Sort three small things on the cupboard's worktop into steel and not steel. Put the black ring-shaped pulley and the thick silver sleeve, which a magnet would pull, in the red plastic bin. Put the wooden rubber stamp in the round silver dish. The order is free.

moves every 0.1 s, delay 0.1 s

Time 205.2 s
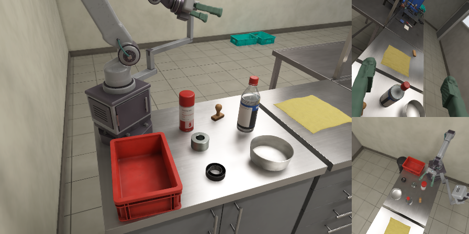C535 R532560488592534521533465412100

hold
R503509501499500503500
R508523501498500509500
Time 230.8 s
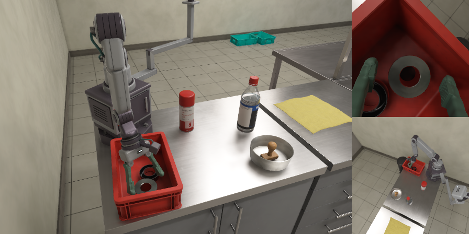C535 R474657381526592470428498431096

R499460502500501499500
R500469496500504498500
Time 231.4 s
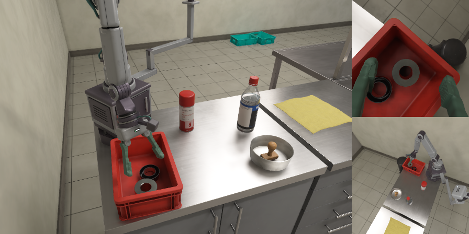C535 R474640380526591469425499434096

hold
hold
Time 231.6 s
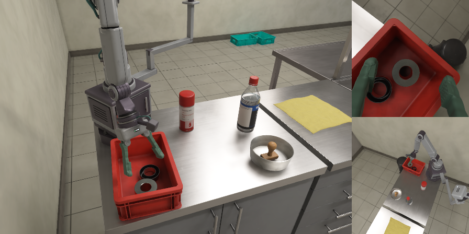C535 R474640380526591469425499434096

hold
hold
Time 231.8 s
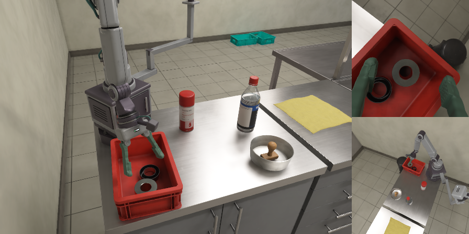C535 R474640380526591469425499434096

hold
hold
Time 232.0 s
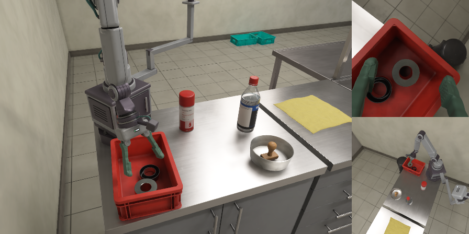C535 R474640380527591469425499434096

hold
hold
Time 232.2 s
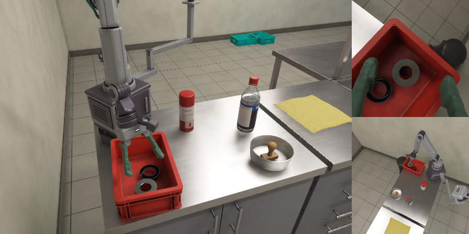C535 R474640380527591469425499434096

done
